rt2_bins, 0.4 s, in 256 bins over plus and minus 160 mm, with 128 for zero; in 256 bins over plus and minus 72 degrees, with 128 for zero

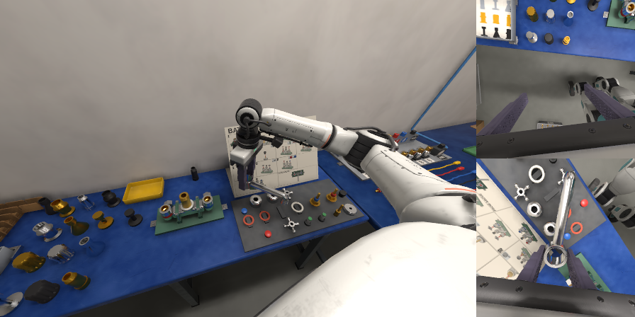R 465 -261 144, 0 0 -100, -48 88 0, 47. L 320 359 312, 0 0 -100, 0 -100 0, 128. Base. Head -30 40. Camera 144 -42 576, 66 -38 -64, -50 -87 0

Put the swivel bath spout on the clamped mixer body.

0 150 201 143 129 128 90 180 128 128 128 128 128 128 0 128 128 128 128 128
